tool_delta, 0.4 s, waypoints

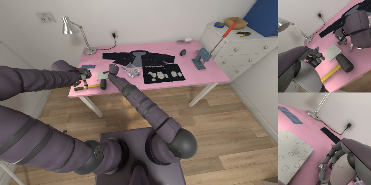R -293 768 761, -15 97 22, -30 -25 92, 7, tips 16 25 122, 16 59 123, 7 35 80, -9 32 70, -22 32 62. L -391 571 477, 0 100 0, 12 0 -99, 114, tips 15 24 137, 21 -109 141, 4 -109 141, -13 -110 136, -28 -111 118. Camera 773, 0 84 55, 100 0 0

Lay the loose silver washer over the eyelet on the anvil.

R501502490500500500512t499492500i499507499m500500500r500500499l500500500 L500500500500500500500
